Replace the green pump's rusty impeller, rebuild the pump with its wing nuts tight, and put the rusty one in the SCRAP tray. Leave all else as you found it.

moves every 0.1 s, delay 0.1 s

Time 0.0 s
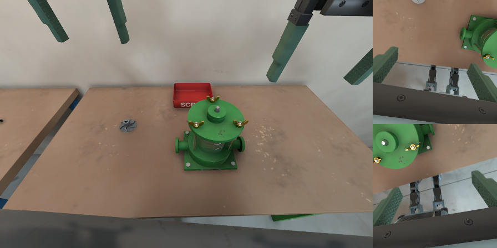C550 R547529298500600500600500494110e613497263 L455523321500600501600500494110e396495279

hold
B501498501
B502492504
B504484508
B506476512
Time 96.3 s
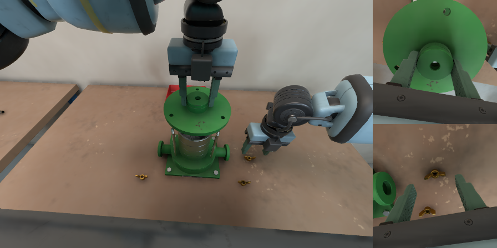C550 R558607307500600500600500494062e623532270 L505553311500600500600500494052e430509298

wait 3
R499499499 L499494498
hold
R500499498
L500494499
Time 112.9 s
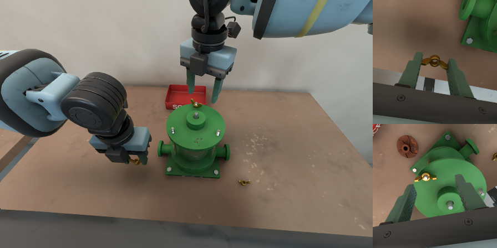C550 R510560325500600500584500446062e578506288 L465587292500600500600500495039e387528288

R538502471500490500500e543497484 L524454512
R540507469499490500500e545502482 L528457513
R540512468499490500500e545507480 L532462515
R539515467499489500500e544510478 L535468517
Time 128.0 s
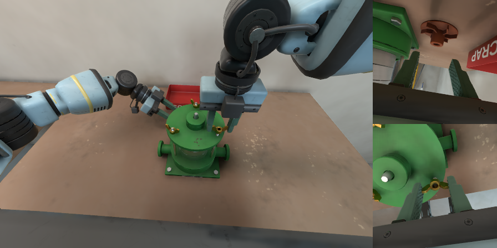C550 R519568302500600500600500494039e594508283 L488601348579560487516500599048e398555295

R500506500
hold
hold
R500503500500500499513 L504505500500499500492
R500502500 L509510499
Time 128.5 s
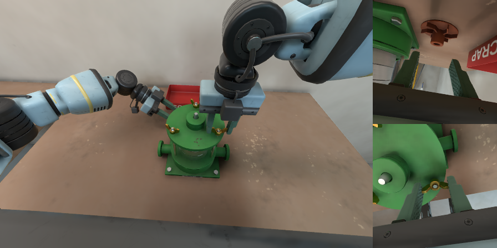C550 R519569303499600500600501494039e594509284 L488601349579560487516500599048e398555295

R500500500 L514516498
R500497499 L517519499
R501497492 L516518498
R503497485500501500500 L513512498
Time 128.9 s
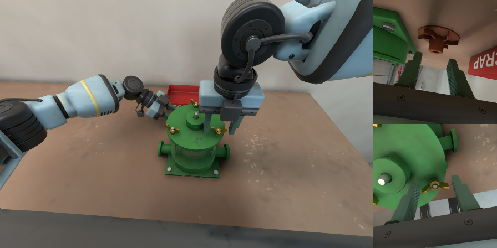C550 R519569302500600500600500494052e594509284 L493607348579560488515500599040e402559296

R509497487 L510508498
R513498497 L508507499500500500470
R509499514500499500500 L505505500
R503500526500498500500e497503503
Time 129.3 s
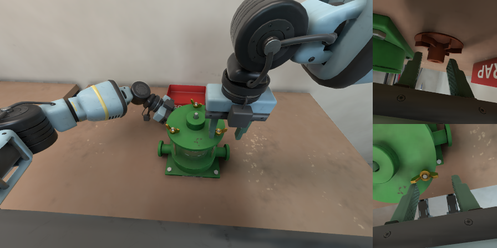C550 R522568298500600500600500493052e598508282 L498612347579560488515500599038e406561297

R509500527500498500500e504504500 L501501500
R519501519500498500500e513505495
R523501499501498500500
R520500483501497500500 L500500500
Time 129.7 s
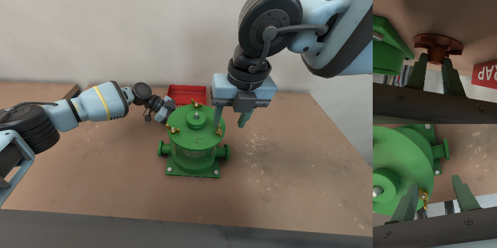C550 R528568307500600499600500497053e602510280 L499612347579560488515500599024e406561297

R507500473500497500500 L500495500
R492501472500497500500 L500489500
R480500483500497499500 L500481502501498500500
R476500501e477494511 L499478504501496500500e494484501
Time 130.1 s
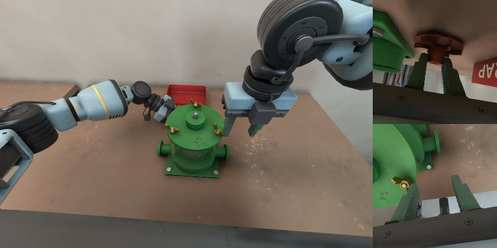C550 R530568298499600500600501500052e605510278 L498610347579561488515500599024e405560297

R481500519499497500500e480498511 L499480509500493500500
R491500529499497501500e487504509 L498483516500490501500
R507500529500498501500e500507503 L498485525500486502500
R520500520501498501500e514506495 L499485533500483503500
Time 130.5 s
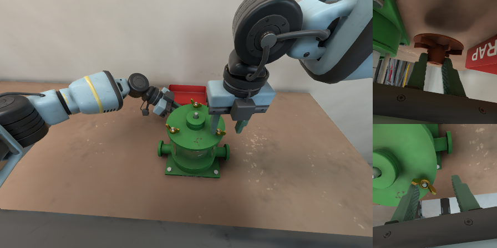C550 R523568305500600499600500505052e598510283 L498601353579562498502500600024e404552298

R524501500501497500500e520504490 L499486536500481503500
R520500482e521502488 L498486537500481503500
R507500472500498500500e511497491 L496489537499481503500
R493500472500497500500 L497490537499481503500
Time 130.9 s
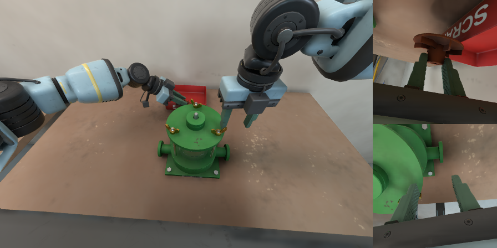C550 R531569305500600500600500508053e604511279 L497596366574565516478500598024e406547300

R482501484500497499500 L496492537499481503500
R476500501499497500500 L496494536500482503500
R480500519499497500500 L496499534499482503500
R490500530500497500500 L496502530499482502500
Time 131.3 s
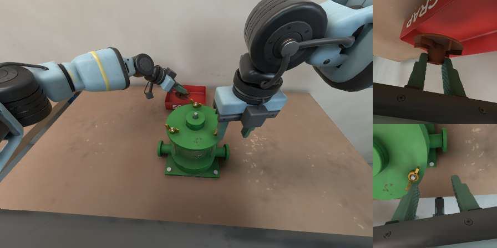C550 R525569299500600500599500511051e600510281 L496593382564568535452500588024e414541303

R506500529501497501500 L497505521499486502500
R519501519500498501500e513505495 L498507511499490501500
R524500499500498500500e519500489 L500504504500495501500
R520500482501498500500 L500501500
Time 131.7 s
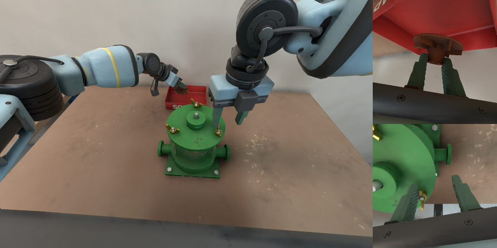C550 R526569309500600499599500516053e599512282 L495595391554571546435500576024e422538304

R508500472501497500500 L500499499500500500500
R494501472500497499500
R481500485499497499500
R475500502499497500500
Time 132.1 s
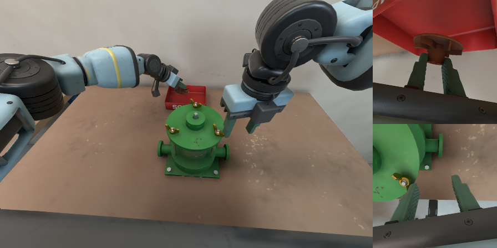C550 R530569300500600501598500519052e604511279 L494595391553571547434500575024e423538304

R480500519500497501500e479498511
R490500529500497501500
R505499529500498500500
R518500519500498500500
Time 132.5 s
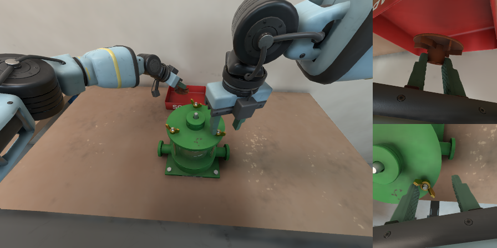C550 R523569305500600500597500524052e597511284 L494595392553571547434500575024e423538304

R523500500501498500500
R522500483501498500500
R510501473500497500500
R496501472e502494496
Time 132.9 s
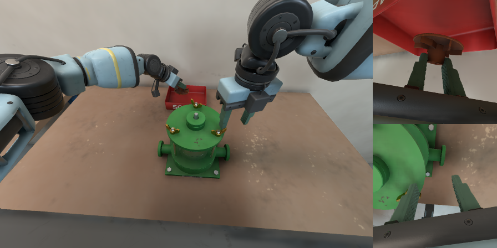C550 R530569307500600500596500527052e604513280 L494595391553571547434500575024e423538304

R482500485500497499500
R476500500500497500500
R482500505
hold
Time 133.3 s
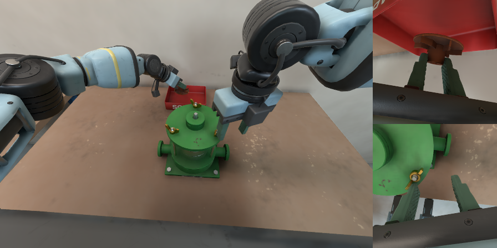C550 R524569301500600500595500531052e599511282 L494595391553571547434500575024e423538304

hold
hold
R493501498500499500500
R488503496500498500500
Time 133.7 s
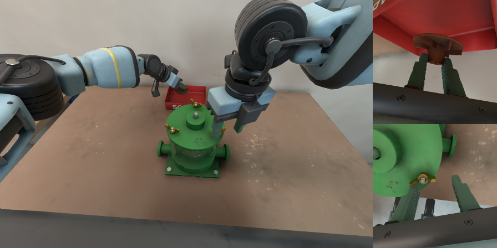C550 R523569301500600500595500531052e599511283 L494595391553571547434500575024e423538304

R488504502500497500500
R493503509500497500472
R497503508500498500500
hold
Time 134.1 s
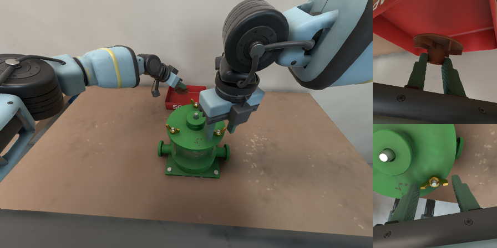C550 R519571302500600500594500535051e595512285 L494595391553571547434500575024e423538304

hold
hold
hold
R501501500500503500500
R501501500500519500500e498494498
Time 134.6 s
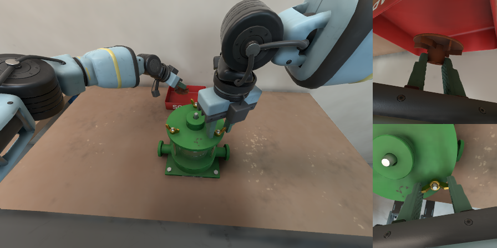C550 R519571302500600500594500535039e594512285 L494595392553571547434500575024e423538304

R501501500500536500500
R500501500500544500500
R500501500500544500500e498489496
R500501500500536500500
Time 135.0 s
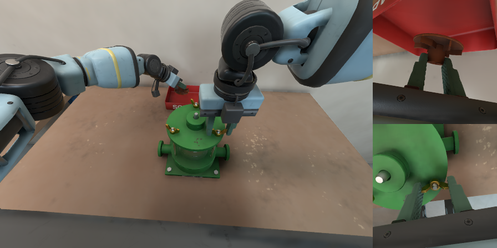C550 R519571302500600500600500493039e594510284 L494595391553571547434500575024e423538304

R500501500501526500500
R500501500501515500500
R500501500500506500500
hold
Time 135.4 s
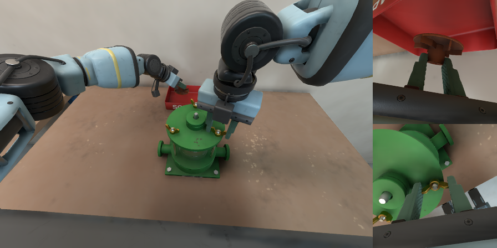C550 R519571302500600500590500456039e593506283 L494595391553571547434500575024e423538304

hold
R500500500500501500513 L506501498
L512503495
R500499500 L515506494e510495501
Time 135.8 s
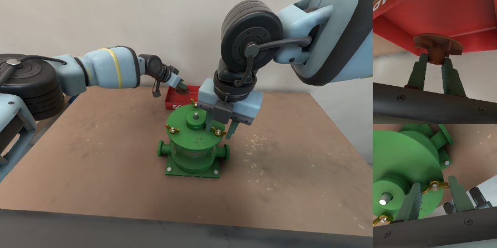C550 R519571302500600500589500455052e594506283 L497596390553571547434500575024e424538304

R500498500 L513510495e510499501
R500492500 L507519497
R501486500 L502527499
R504482500500499500500 L499526500
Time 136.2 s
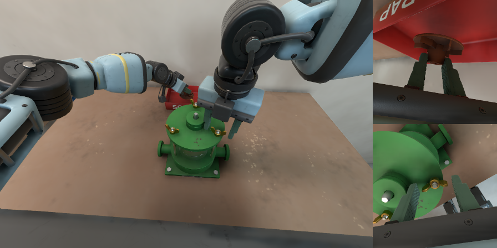C550 R519568302500600500589500454052e594505282 L500604389553571547434500575024e428541305

R511480499 L500518500
R523483498500497500500 L500511500
R536489497500495500500e531501482 L501509499
R546494497500491500500e539506477 L500505500
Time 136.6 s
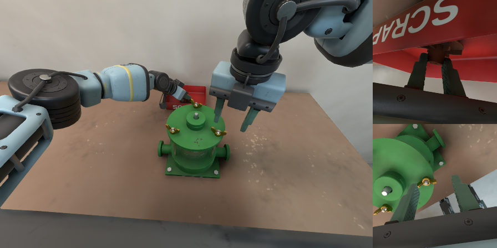C550 R529561302500600500591500458052e602504277 L501610389553571547434500575024e429546305

R553497497500488500500e543512473 L500503499
R555502498499486500500e543517471
R554505498499484500500e539520471
R550507498500484499500e534520472
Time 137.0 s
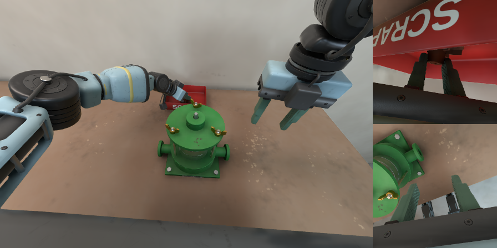C550 R549561301499600500597501475052e616508268 L500610389554570547434500575024e428546305

R544508499500486499500e528518474
R532506499500490500500
R520503499500494500500
R509501500
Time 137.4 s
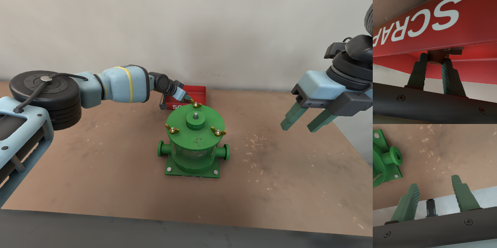C550 R566563300499600500600501493052e629517257 L500610389554570547434500575024e428546305

hold
hold
hold
L500502500499500501524
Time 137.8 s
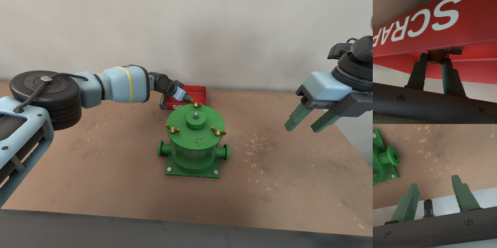C550 R567564300499600500600501494052e630518256 L501610389554570547434500575024e428546305

L500501500
hold
L499498499
L498493498
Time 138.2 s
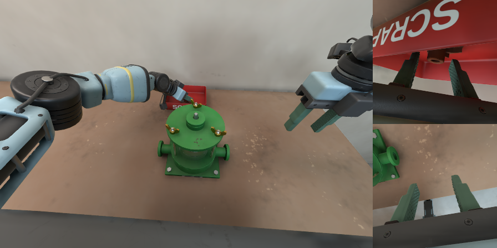C550 R567564300500600500600500494052e630518256 L500610389553571547434500575048e428546305

L496486497
L494477495
L491469493
L491464492e485466496
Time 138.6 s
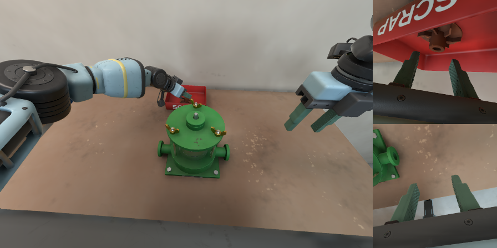C550 R567564300500600500600500494052e630518255 L498603388553571547434500575048e425541304

L492462493
L493463494
L493465494e490473494
L495473496e496477494
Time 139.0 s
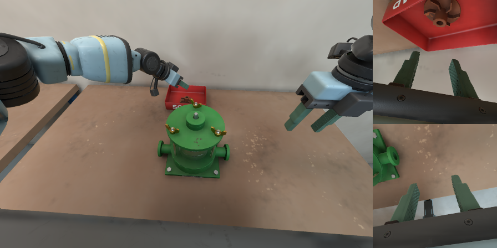C550 R567563300500600500600500494052e630518256 L495587384553571547434500575048e419528302

L497482497e497487497
L499492498e498494498
Le499498499
hold
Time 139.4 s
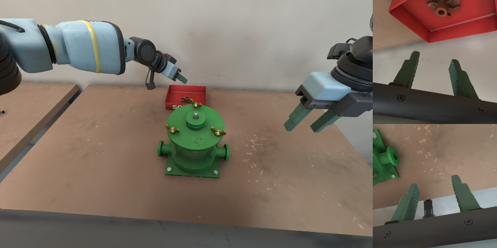C550 R567564300500600500600500494052e630518256 L494580383553571547434500575048e417520301

hold
hold
hold
hold
L500501500
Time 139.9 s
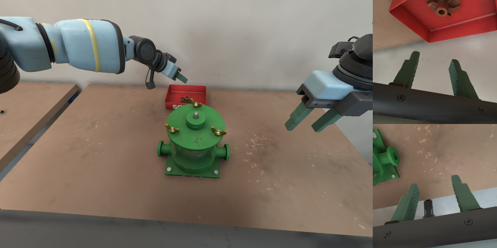C550 R567563300500600500600500494052e630517255 L494580383553571547434500575048e417520300

hold
hold
hold
hold
hold
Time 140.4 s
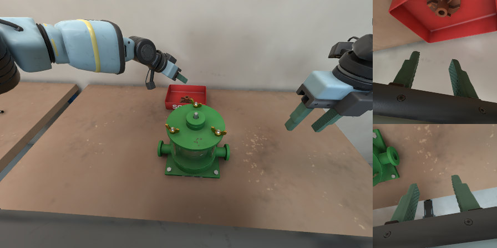C550 R567563300500600500600500494052e630517255 L494580383553571547434500575048e417520300

hold
hold
hold
hold
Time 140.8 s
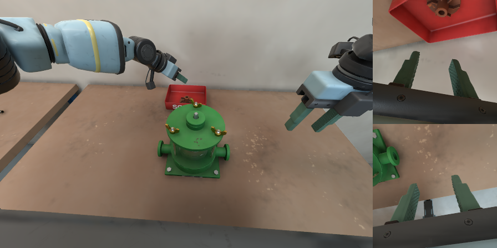C550 R567563300500600500600500494052e630517255 L494580383553571547434500575048e417520300

done
